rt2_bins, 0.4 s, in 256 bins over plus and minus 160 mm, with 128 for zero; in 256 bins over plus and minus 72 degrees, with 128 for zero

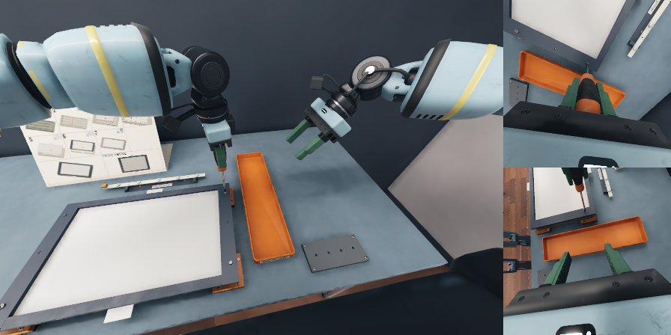R 516 -195 215, 1 64 -77, 100 0 1, 62. L 523 8 196, 0 -1 -100, 98 20 0, 29. Base. Head -10 45. Camera 181 -14 492, 70 -13 -70, -18 -98 0

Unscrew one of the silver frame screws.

0 128 128 128 128 128 128 110 127 130 138 128 128 117 255 128 128 128 128 128
